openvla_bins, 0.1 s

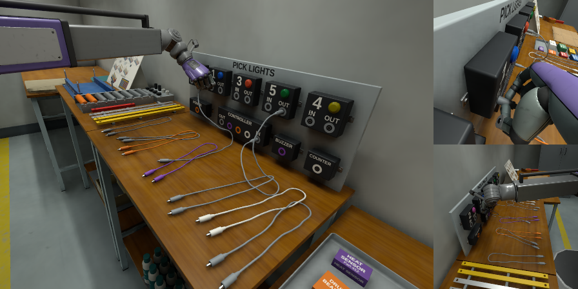R -31 -222 890, 31 68 67, 61 39 -69, 0, tips 16 37 105, 19 58 103, 7 32 70, -8 29 63, -17 31 56. Base. Camera 390, 6 -89 -46

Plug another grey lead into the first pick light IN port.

128 128 128 128 128 128 0 128 128 128 128 129 128 128 128 128 128 128 128 128 128 128 128 128 128
